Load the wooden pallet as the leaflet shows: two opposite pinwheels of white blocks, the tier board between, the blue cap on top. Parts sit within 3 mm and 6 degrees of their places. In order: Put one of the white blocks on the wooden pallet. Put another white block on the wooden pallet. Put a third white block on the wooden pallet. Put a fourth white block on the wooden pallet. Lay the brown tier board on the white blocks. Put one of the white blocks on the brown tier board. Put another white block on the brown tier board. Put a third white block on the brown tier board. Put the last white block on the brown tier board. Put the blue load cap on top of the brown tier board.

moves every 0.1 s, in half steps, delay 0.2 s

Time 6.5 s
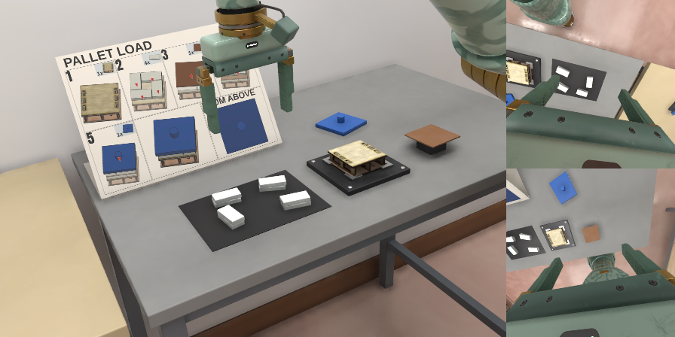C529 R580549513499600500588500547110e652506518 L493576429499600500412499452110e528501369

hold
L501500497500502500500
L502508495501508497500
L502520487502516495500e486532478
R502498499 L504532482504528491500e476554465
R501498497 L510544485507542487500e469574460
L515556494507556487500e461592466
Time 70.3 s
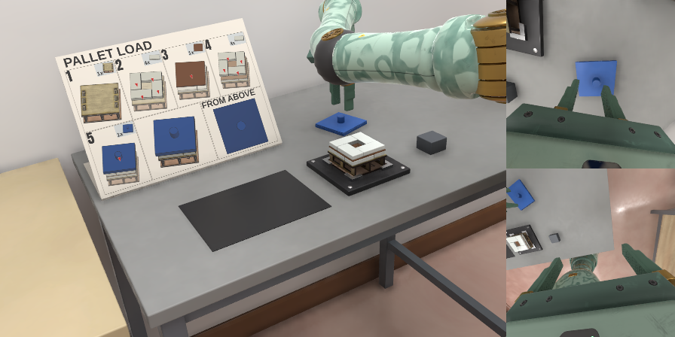C529 R627549533499600501588500547110e697508526 L541621540501600498454502589042e533567468

hold
hold
L500500500
hold
hold
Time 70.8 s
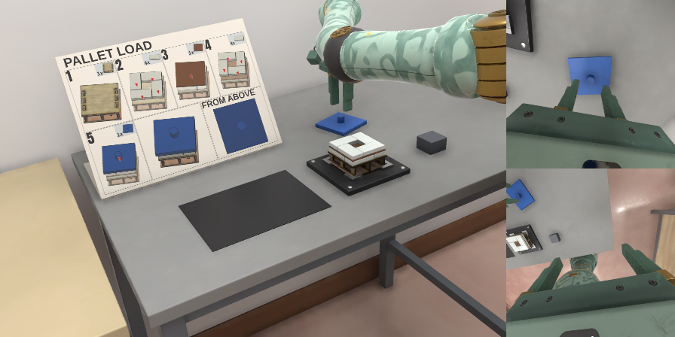C529 R627549532499600500588500547110e697508526 L540622542500600500454500589042e536567470

L501512497
L498524496
L498534496
L500536500
L502526499
L502512499500500500470
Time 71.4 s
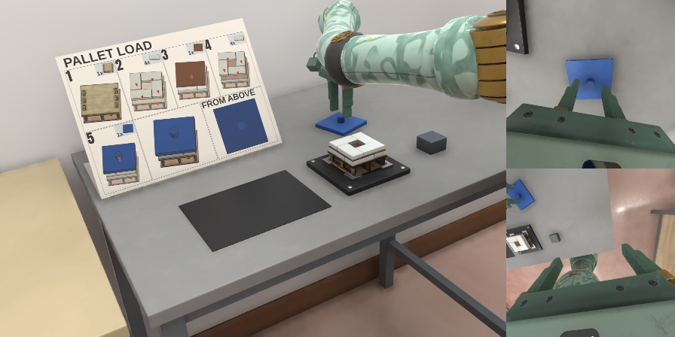C529 R627549532499600500588500547110e697508526 L540627542500600500454500589042e536570470

hold
hold
hold
L499496498
L499488498500500500494
L501474497
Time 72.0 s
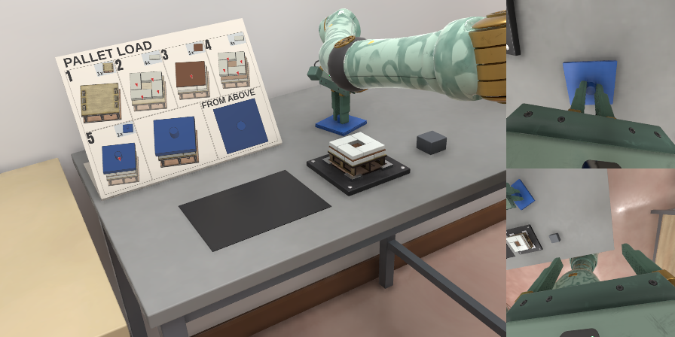C529 R627549532499600500588500547110e697508526 L540631542500600500454500589017e538572470

L500452488500502500500
L499434473500504500500
L496430443500508500500
L496436413499512498500
L496458393497516499500
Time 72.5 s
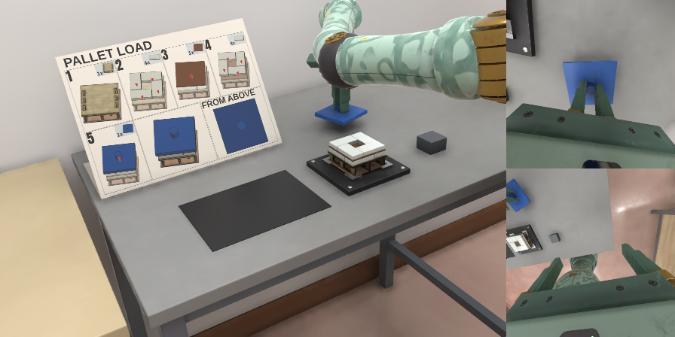C529 R627549532499600500588500547110e697508526 L540622539499600500455499589017e532569467

L496478384497518499500
L497494381496518497500
L497502381496516497500
L496504393497514499500
L498504408496514500500
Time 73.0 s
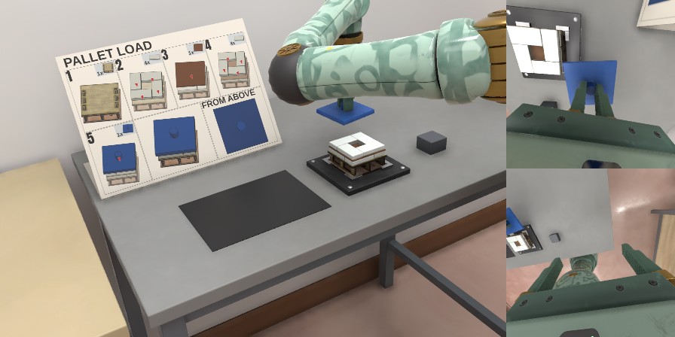C529 R627549532499600500588500547110e697508526 L539612511499600502469498595017e510567445

L501504438496510500500
L501502468497504499500
hold
L501500497
hold
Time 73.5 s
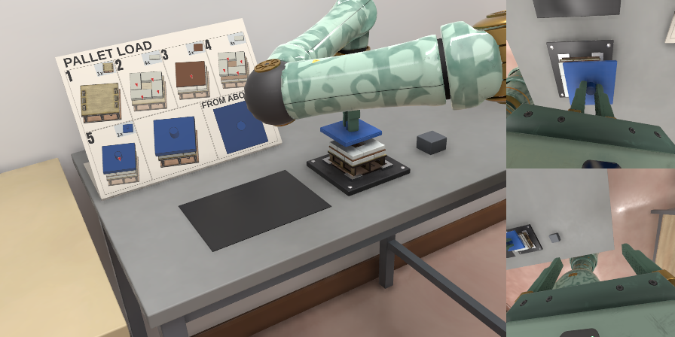C529 R627549532499600500588500547110e697508526 L539613491500600500479500598017e503566429

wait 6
L504500491
L509502484
L511504483
L509506484
L506510490
